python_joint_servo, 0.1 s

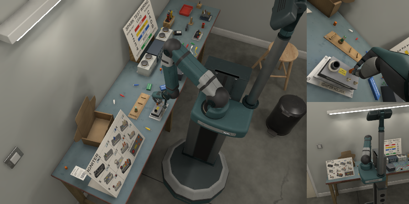R joints 109 59 132 -50 -9, -57 -379 76, -11 -1 -99, -19 -98 3, 0, tips 15 38 124, 16 56 125, 7 44 74. Torso joints 791. Base. Camera 932 32 1614, -52 -23 -82, -40 92 0
arm.servo_j([1.895, 1.034, 2.306, -0.881, -0.161])
arm.gripper.move(0.000)
arm.move_thumb(0.015, 0.038, 0.124)
arm.move_index(0.016, 0.056, 0.125)
arm.move_middle(0.007, 0.044, 0.074)
torso.move(0.791)
base.move(0.000, 0.000, 0.000)

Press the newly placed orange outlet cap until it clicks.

arm.servo_j([1.895, 1.054, 2.292, -0.885, -0.161])
arm.move_thumb(0.015, 0.038, 0.125)
arm.move_index(0.016, 0.055, 0.125)
